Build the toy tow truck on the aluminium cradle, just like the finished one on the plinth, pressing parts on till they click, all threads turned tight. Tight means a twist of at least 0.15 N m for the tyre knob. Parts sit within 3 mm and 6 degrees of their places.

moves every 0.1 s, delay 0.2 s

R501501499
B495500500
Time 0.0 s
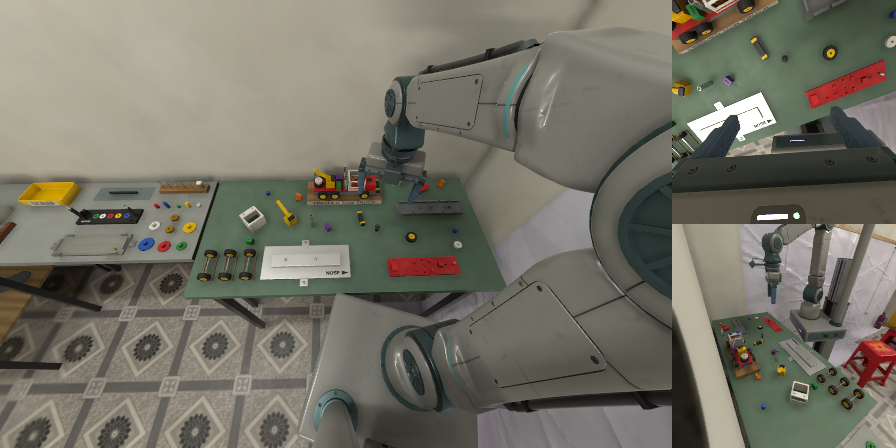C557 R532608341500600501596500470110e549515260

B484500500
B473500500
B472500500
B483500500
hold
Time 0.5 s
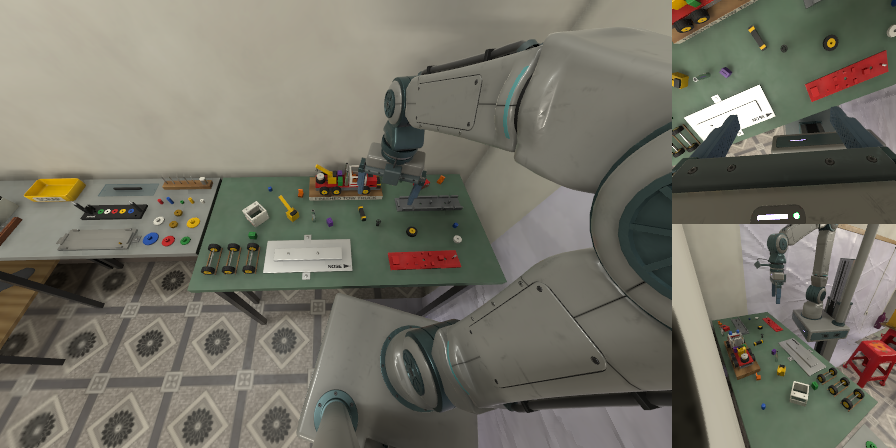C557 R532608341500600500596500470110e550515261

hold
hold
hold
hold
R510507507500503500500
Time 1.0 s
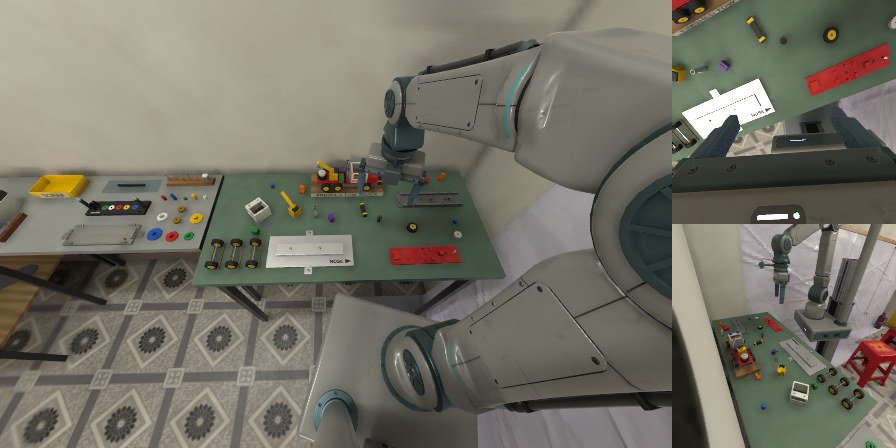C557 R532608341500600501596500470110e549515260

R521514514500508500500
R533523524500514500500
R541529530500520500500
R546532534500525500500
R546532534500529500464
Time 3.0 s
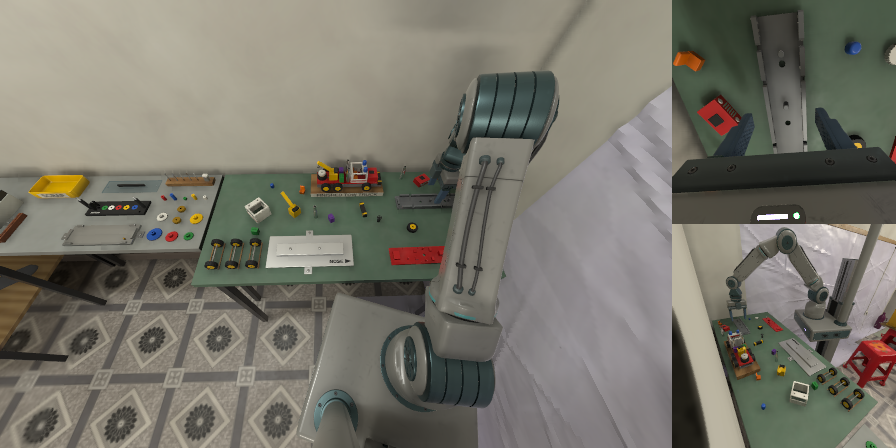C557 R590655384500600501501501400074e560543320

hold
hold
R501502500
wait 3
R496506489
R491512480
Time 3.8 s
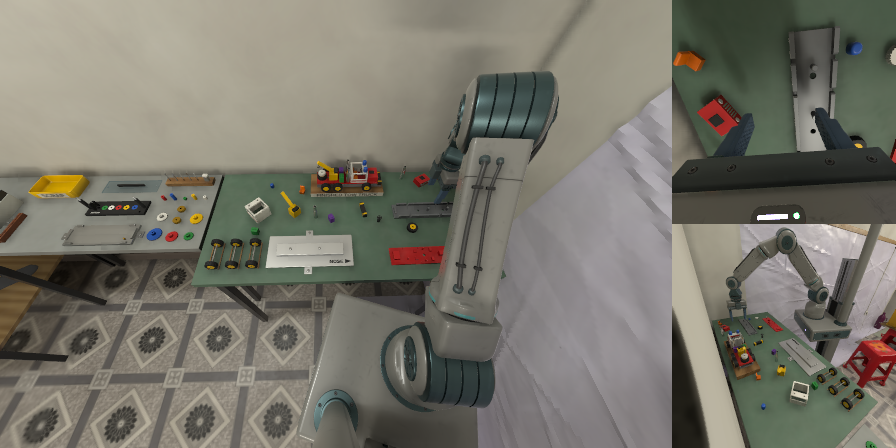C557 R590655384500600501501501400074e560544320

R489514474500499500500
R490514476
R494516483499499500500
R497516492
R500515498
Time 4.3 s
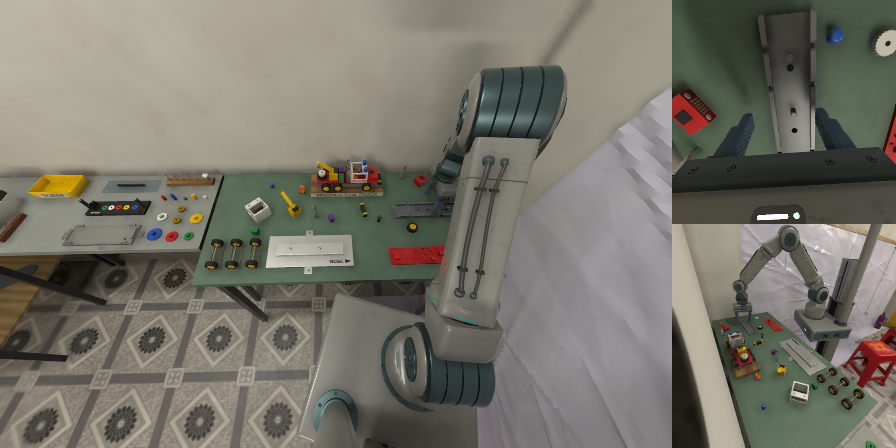C557 R586660375500600501502501400074e558541318

R501512499
R501508499
R501505500
R501503500
hold
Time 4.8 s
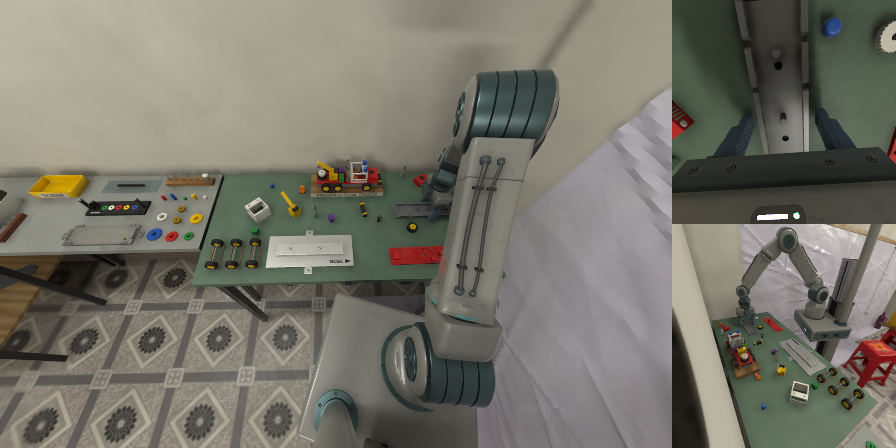C557 R585666373500600500503500400074e559543320

hold
R501501500500500500460
R501501500500500500460
R501501500500500500460
R501501500500500500490
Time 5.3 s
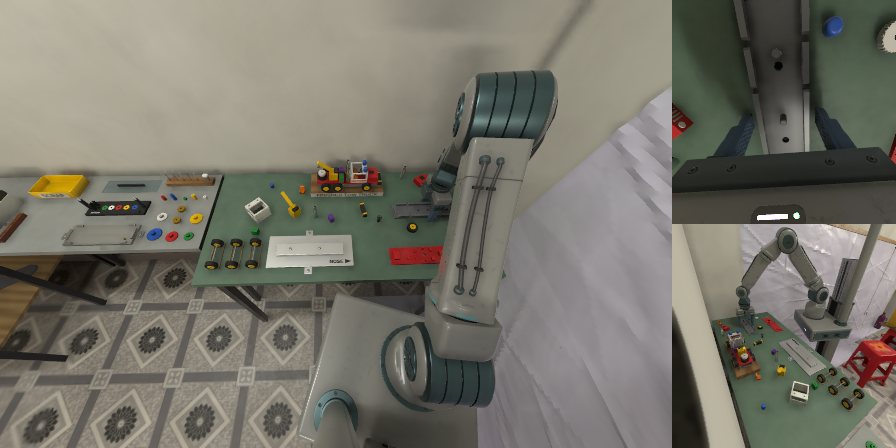C557 R585666373500600500503500400066e559543320

R501501500500500500490
R501501500501500500490
hold
R501501499500500500500
hold
hold
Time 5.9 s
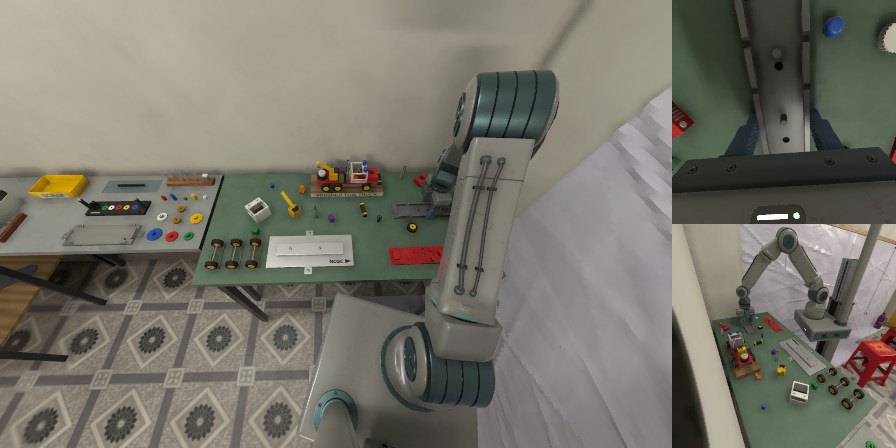C557 R585666373500600501503501400057e559543320

hold
R500486500500497500500
R496469498500492500500
R486454494500482500500
R474449488500473500500
R460453484500464500500
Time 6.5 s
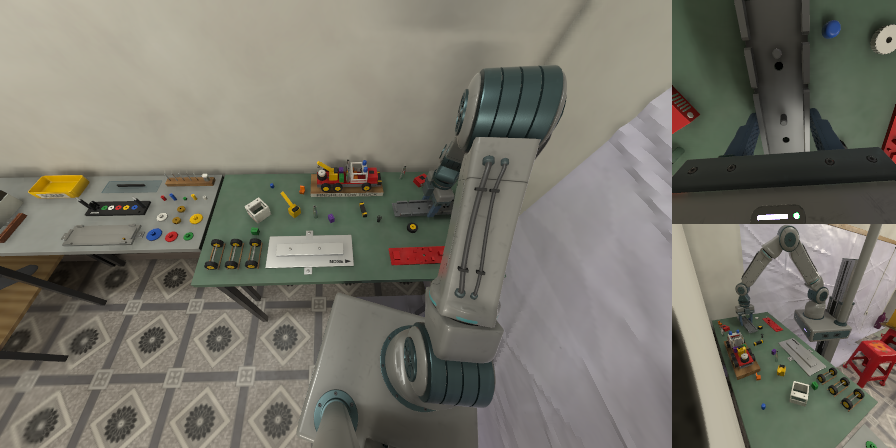C557 R584660372500600500508500400057e558540316

R451462479500459500500
R447473478499456500500
R447480478499455500500
R448486478499454500500
R448490478500453501500
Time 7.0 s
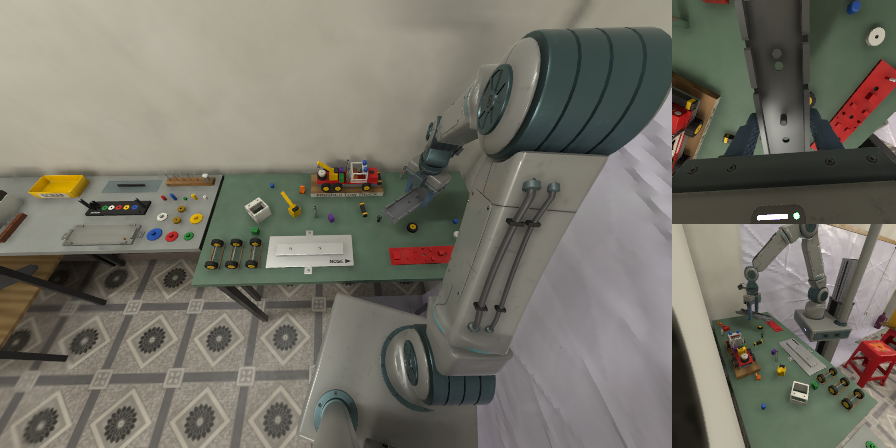C557 R563639365501600501566500425057e551525296

R450493479500453501500
R451495480500454500500
R451497480499454500500
R449499479499454500500
R449500479500454501500
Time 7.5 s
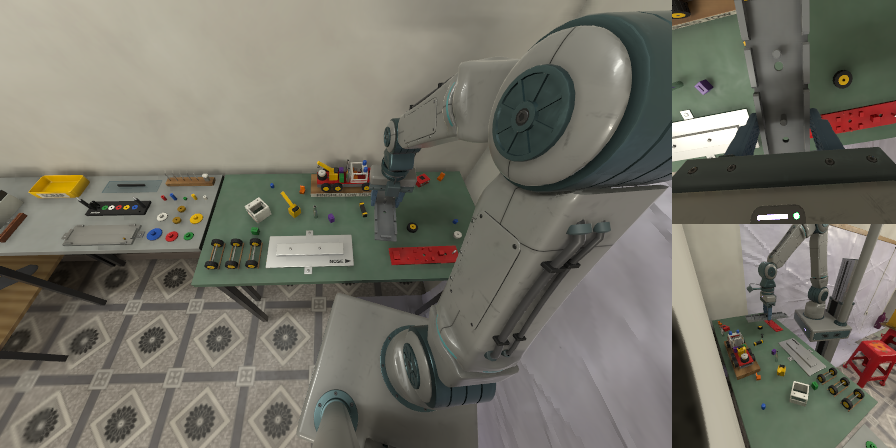C557 R536633354501600501600499499057e547520284

R448502478500454501500
R447506478500454500500
R445512478500454500500
R444520477500456501500
R447528478500459501500
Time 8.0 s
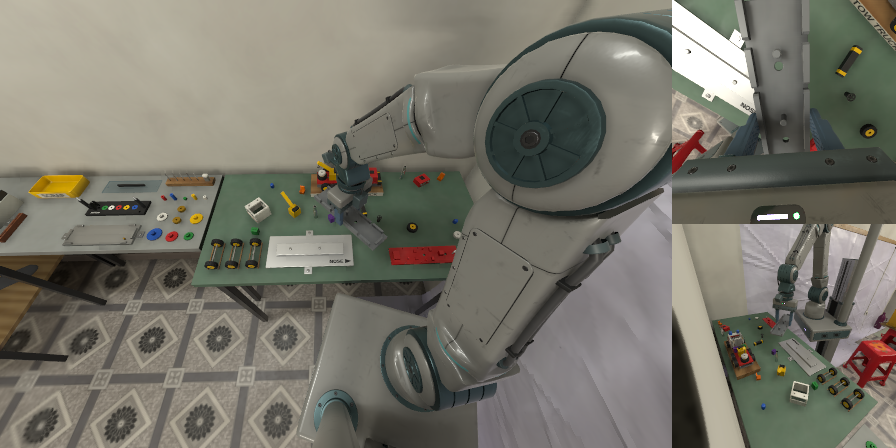C557 R511633344500600501574499567057e542519281

R458538482500466501500
R471544488500474500500
R485538493500483500500
R495527497500490501500
R500514499500496501500
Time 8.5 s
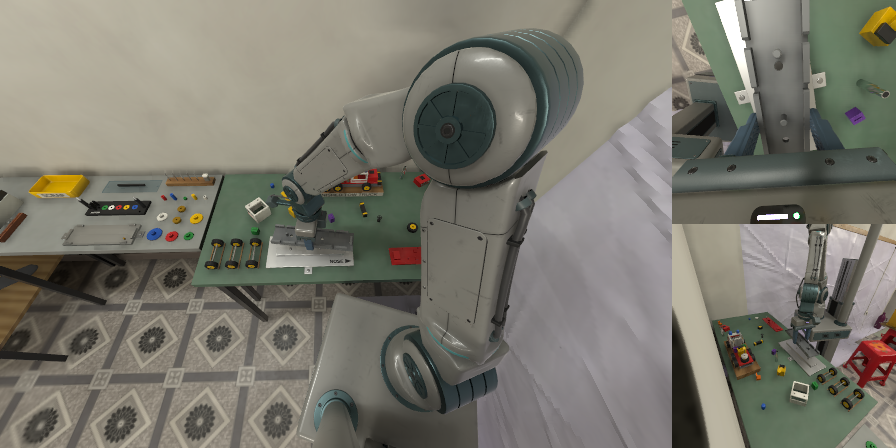C557 R484650334500600501508499600057e532526293

hold
R501500500500500500500
hold
R502500500
R502505500
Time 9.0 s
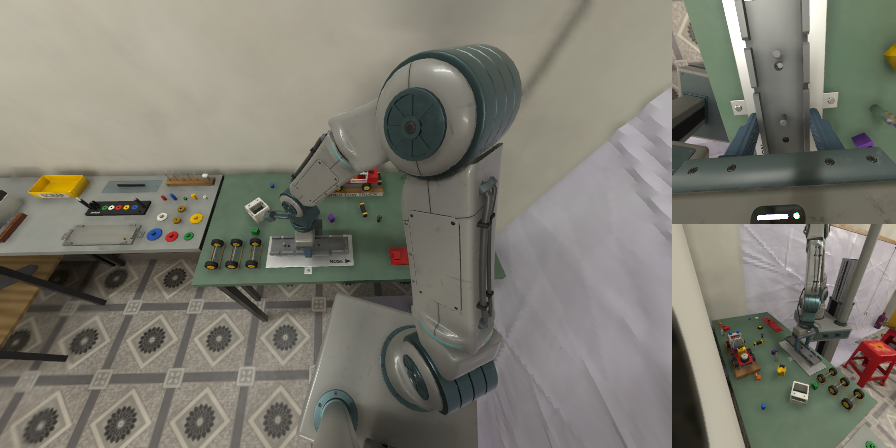C557 R482657333500600501498499600057e529529298

R502509500499500500500
R502510501
R502508501
R501506500
R501505499
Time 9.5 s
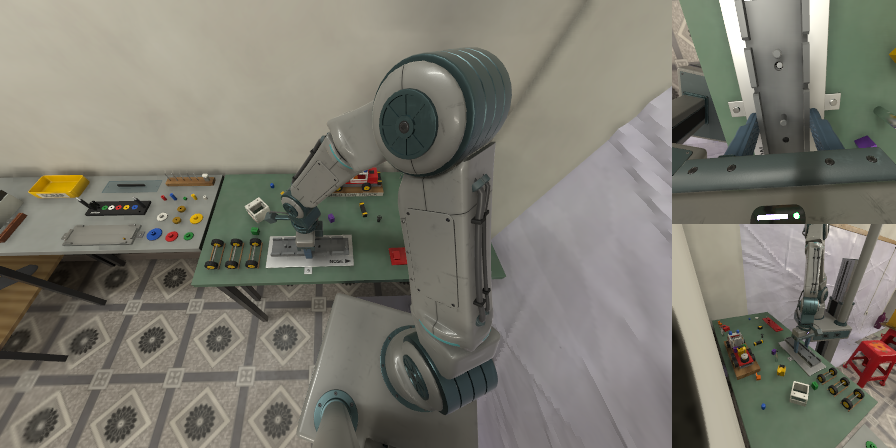C557 R483660333500600500498500600057e529531301

hold
hold
R501501500
hold
R501501500500500500517
hold
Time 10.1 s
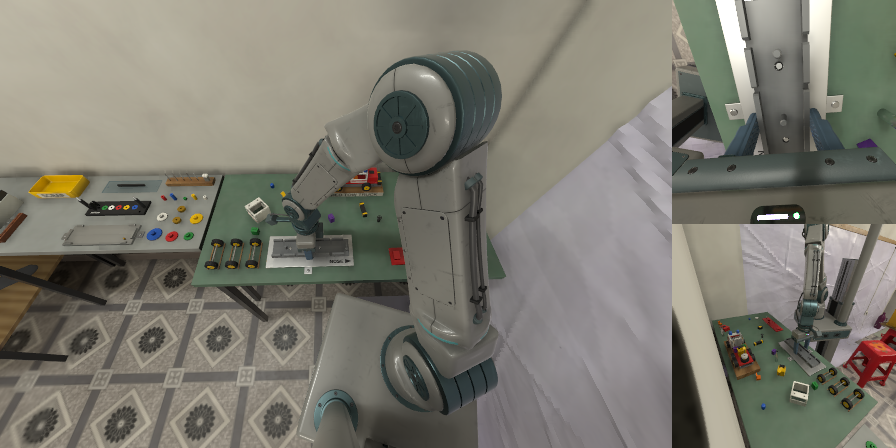C557 R483662333500600500498500600057e528531302

hold
hold
R501499500
R498493500
R492486499
R476480497
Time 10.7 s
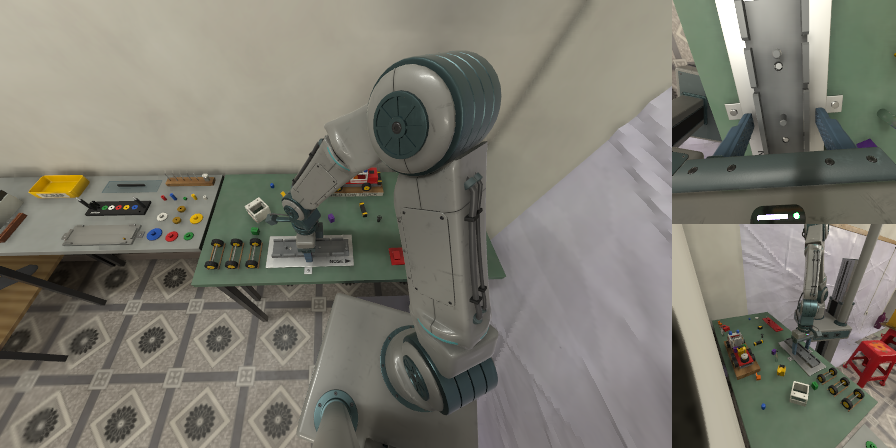C557 R483661333500600500498500600074e528531302

R459478496500500500529e478504495
R447480495
R442485494
R440492494
R443497494
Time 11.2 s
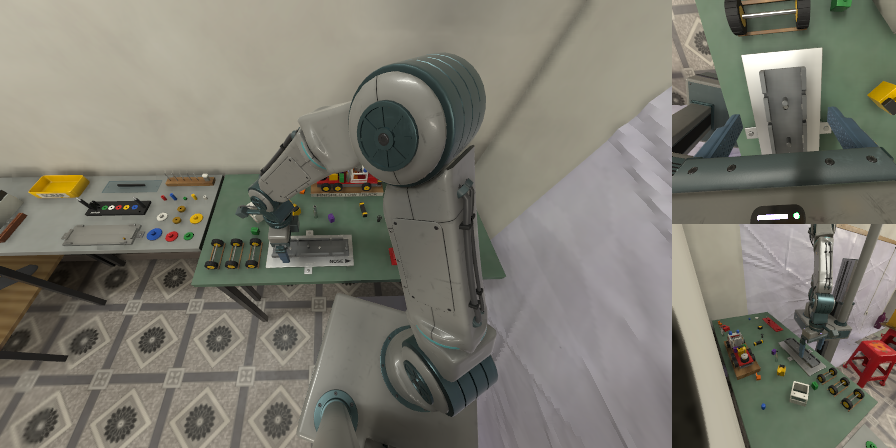C557 R464651332500600500498500600103e523531298

R455504495
R469509497
R484512498
R493511499
R499507499
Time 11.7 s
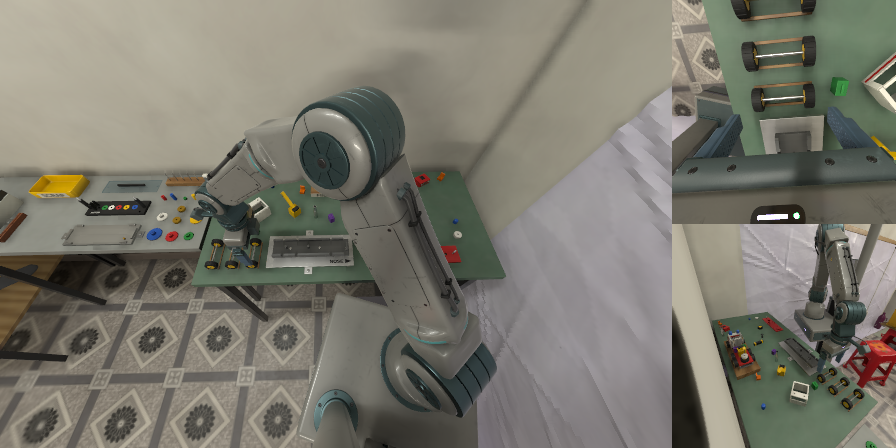C557 R440652330500600500498500600103e508539300

hold
hold
R501500500
R501502500
R501512500
R501522500
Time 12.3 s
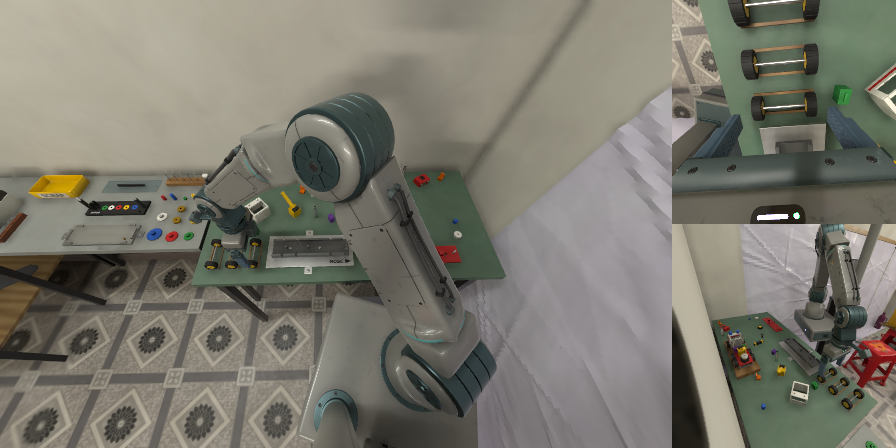C557 R439654330500600500498500600103e506541301

R501525500
R501521500
R502514499
R501508499500500500460
R501503500500500500460
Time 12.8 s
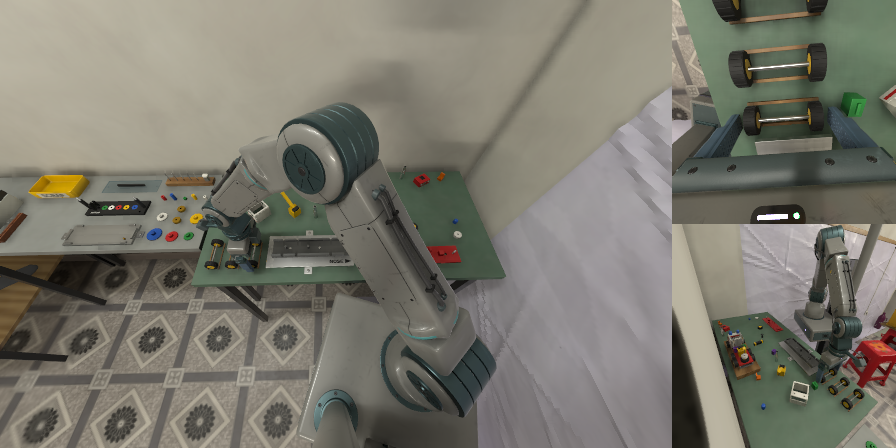C557 R439664330500600500498500600103e503545304

R501501500500500500460
R501501500500500501490
R501499499500500501490
R502489499500500500490
R504478500
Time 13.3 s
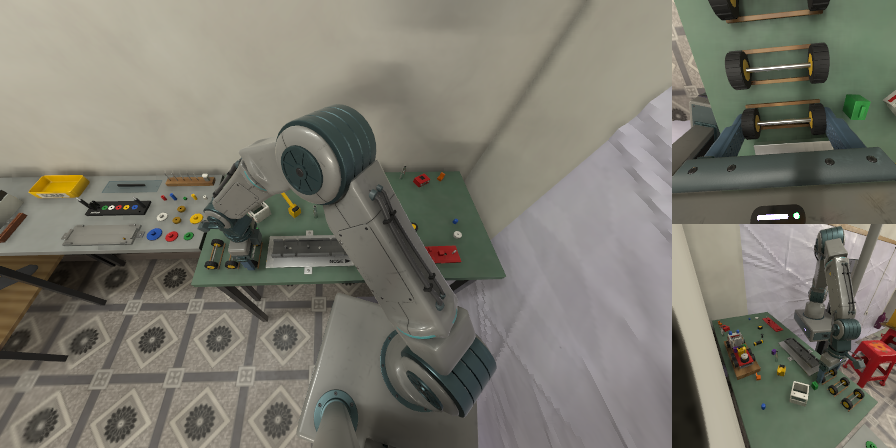C557 R439665330499600500498500600087e502546305

R514470501
R527469502
R543474503
R554480504
R561488504
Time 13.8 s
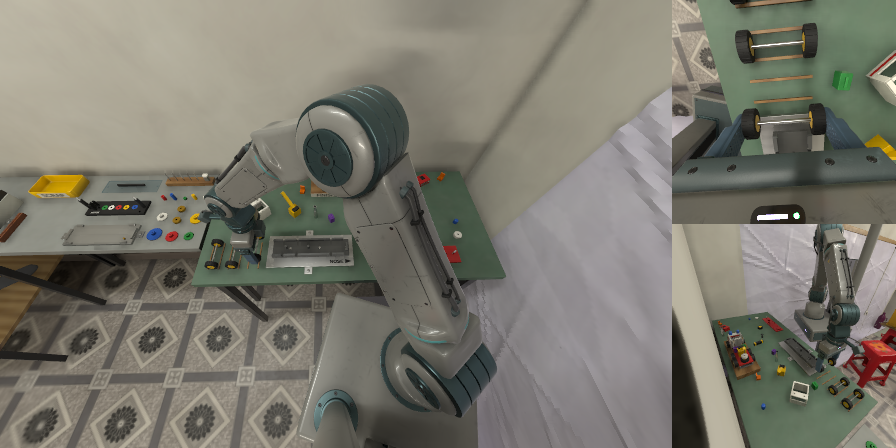C557 R446653331500600500498500600087e509539301

R563493504
R563496504
R563497505
R561501504
R556506504
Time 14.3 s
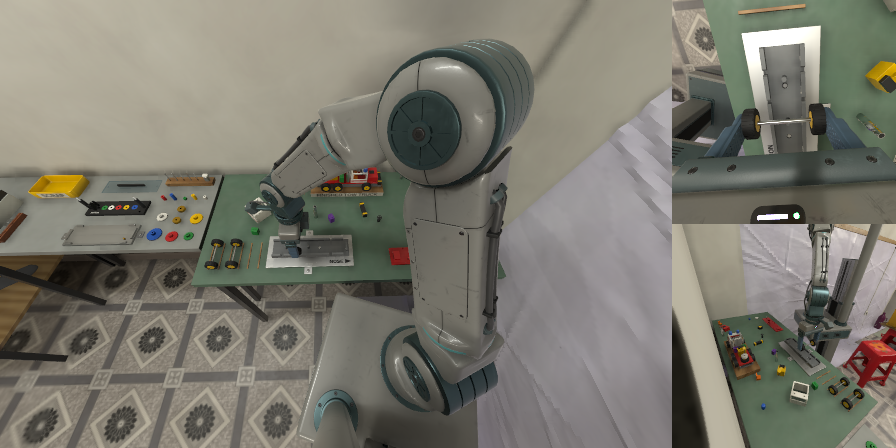C557 R477647332499600500498500600087e529527294

R541511503
R526514502
R512516500
R505515500
R502510499
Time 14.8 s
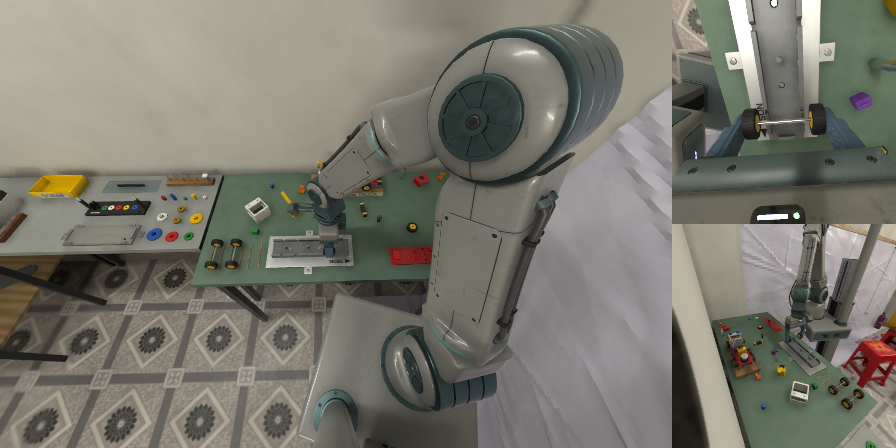C557 R498652334500600500498500600087e539524292

hold
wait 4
R502500500
hold
hold
hold
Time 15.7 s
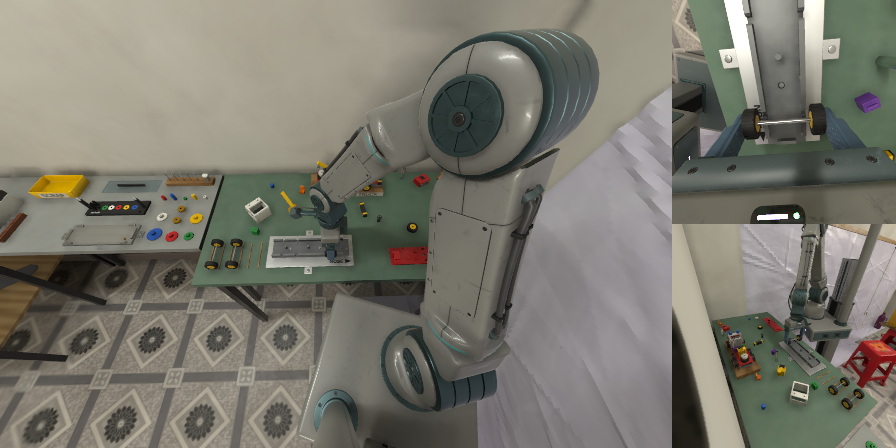C557 R499655334500600500498500600087e538525295

R501502500
R501504500
R501509500
R501513499
R501513499
R501509500
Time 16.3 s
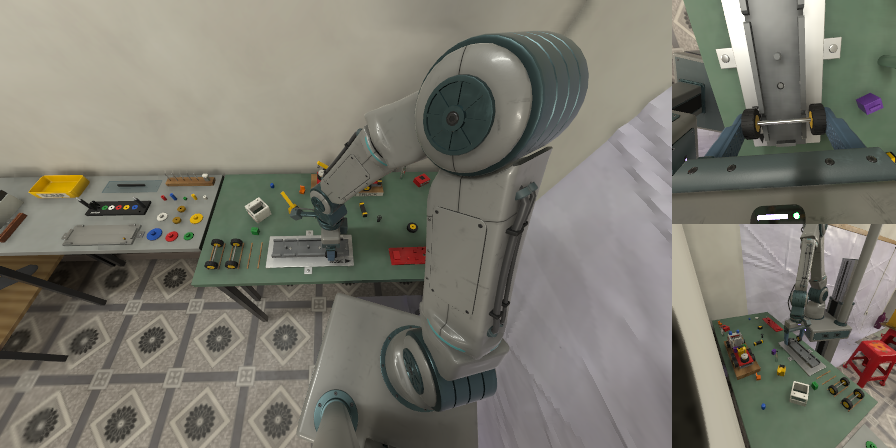C557 R499657334500600500498500600087e537526296

R501508500
R501508500
hold
R501502500
hold
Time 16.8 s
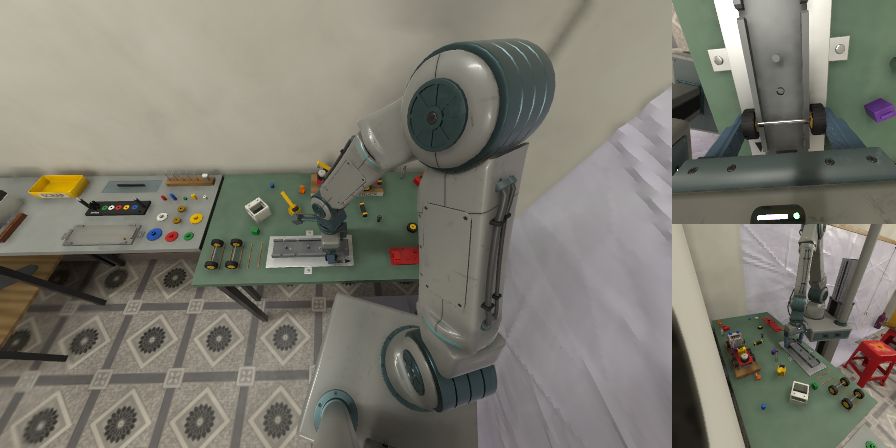C557 R499662334500600500498500600087e535528300

hold
R501500500501500500517
hold
hold
hold
R495500499
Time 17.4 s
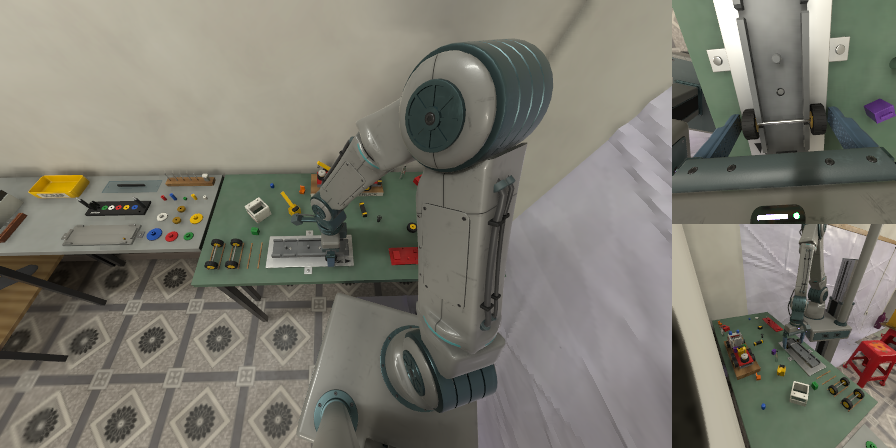C557 R499662334500600501498499600104e535528300

R484497498
R468494498
R453491497
R443489496
R440489495
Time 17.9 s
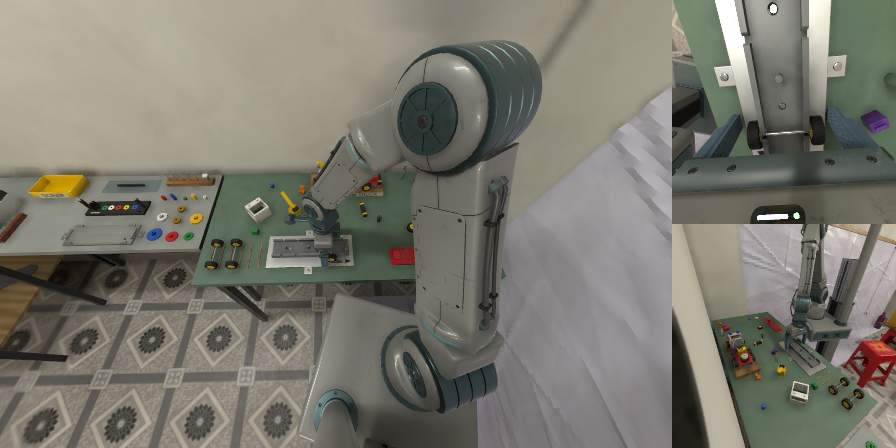C557 R492661334500600501498499600104e532529299

R440489495
R440489495e463517503
R440489495e462519503
R440489496500500501500e462522505
R441491496e461525506
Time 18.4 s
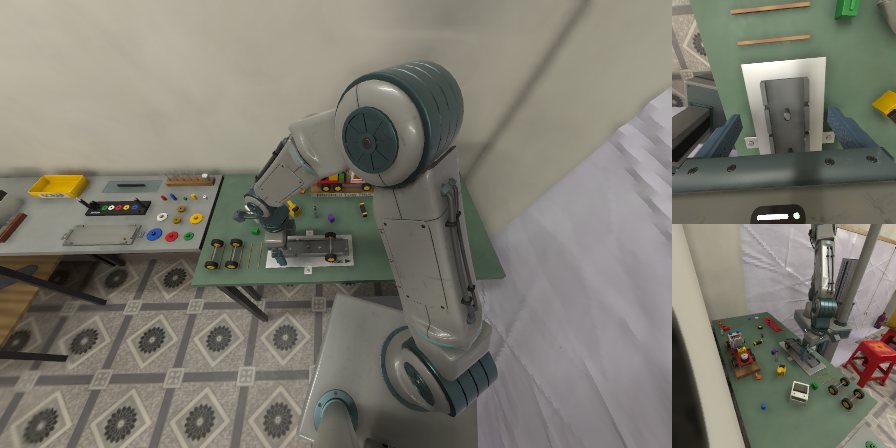C557 R461655332500600501498499600104e518533299

R442494496
R450500496
R463506497
R477510498
R489511499
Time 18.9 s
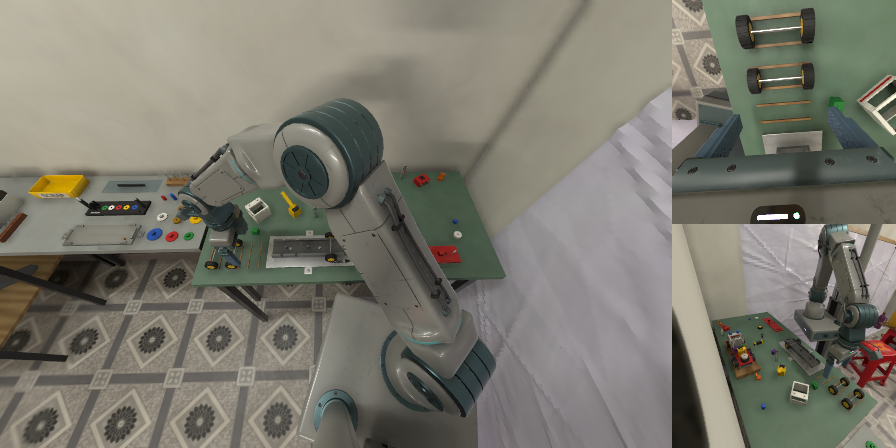C557 R431651330500600501498499600104e502543300

R497509500
R500504500
hold
hold
hold
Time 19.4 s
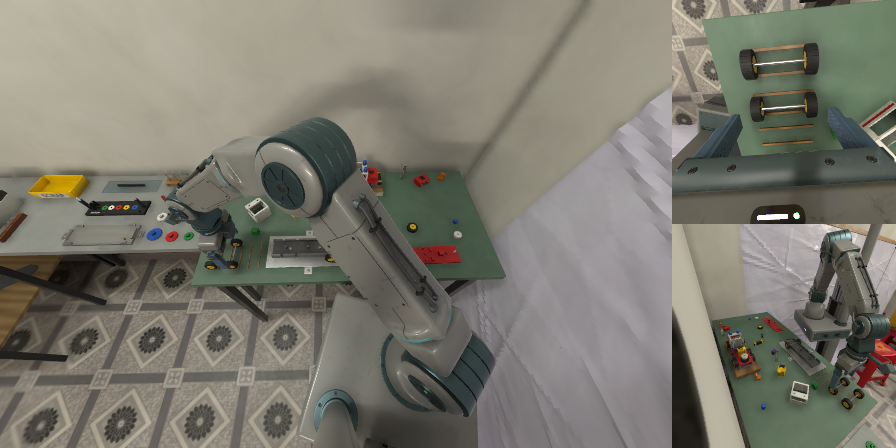C557 R424655330500600501498499600104e496548301

R502511500
R501521500
R501524500
R501519500
R502512499
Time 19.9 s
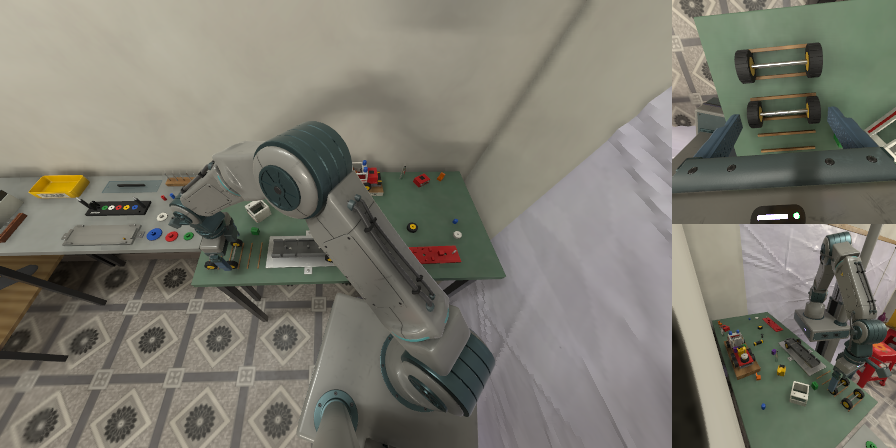C557 R424660330500600501498499600104e495550302

R501508499500500500460
R501503499500500500460
R501501500500500500460
R501500500500500500490
R501499500500500500490
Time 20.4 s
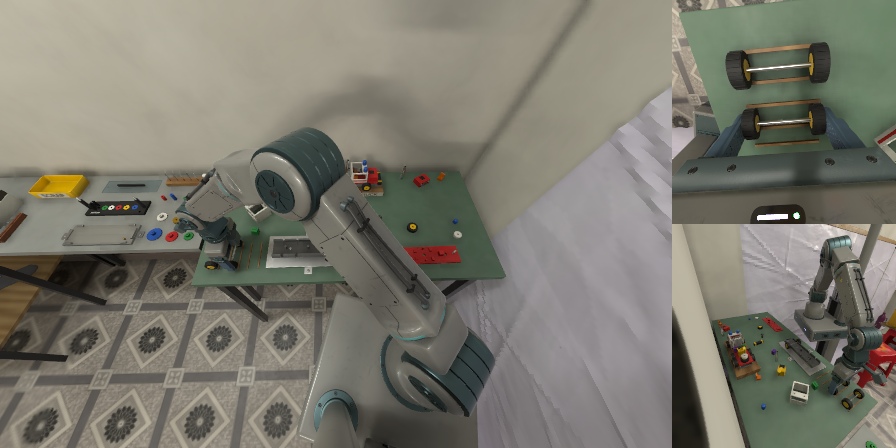C557 R424665330500600501498499600087e493553303

R502491499500500500490
R505483500
R515477501
R528476502
R544477503
R556480504
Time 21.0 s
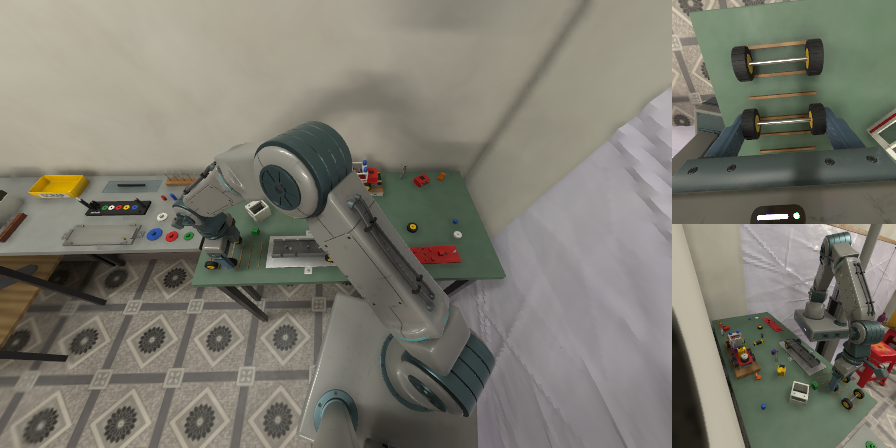C557 R426659330500600501498499600087e496549302

R563484505
R565489505
R563495505
R558501505
R543506503
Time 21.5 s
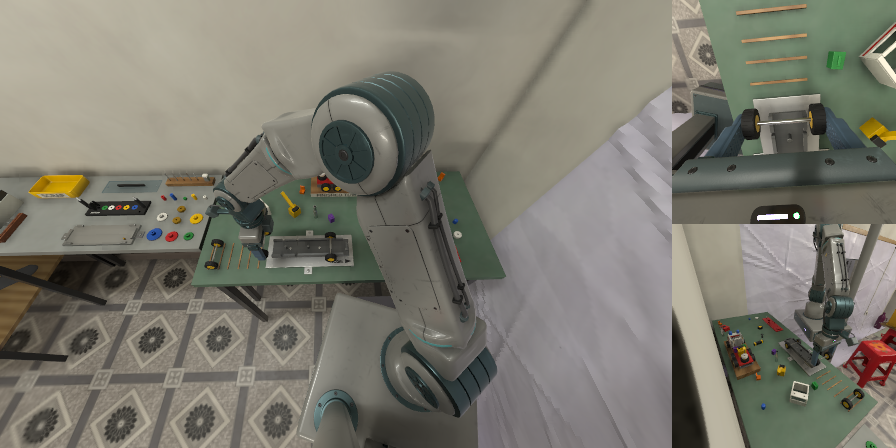C557 R454650332500600501498499600087e516533298

R526511501
R512513500
R505514500
R502509500
hold
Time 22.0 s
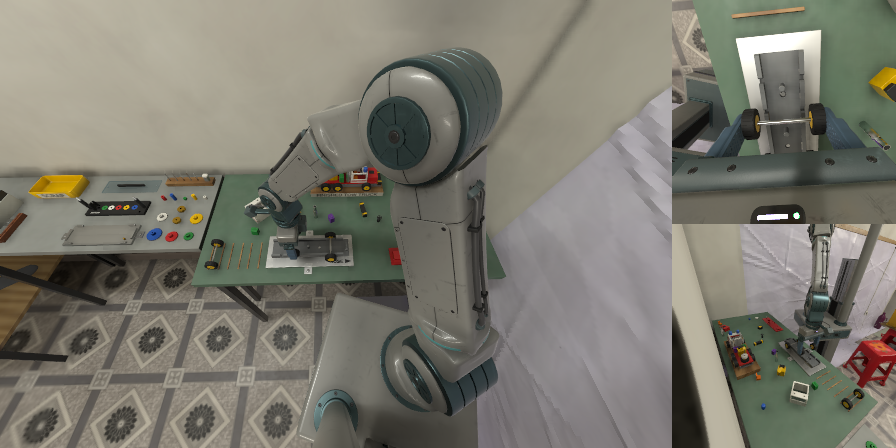C557 R472653333500600500499500600087e525530297

hold
hold
R501502500
R501504500
R501509500
R501513499
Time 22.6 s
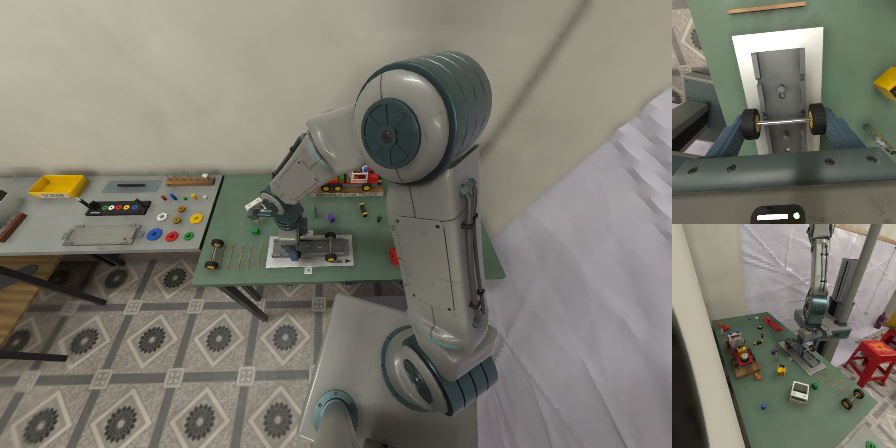C557 R473655333500600501499499600087e524531298

R501513499500500501500
R501510500
R501508500
R501507500
R501505500
